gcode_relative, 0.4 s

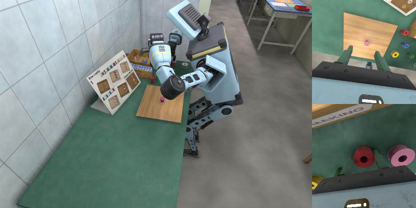R 352 -241 17, -1 2 -100, -1 -100 -2, 54. L 382 286 283, 0 1 -100, 1 -100 -1, 65. Base. Camera 182 1233 912, 14 -72 -68, -97 -22 3

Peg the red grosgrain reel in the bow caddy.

T1 G91 G1 X0.3 Y0.0 Z26.6 A0.0 B0.0 C0.0 S48.9
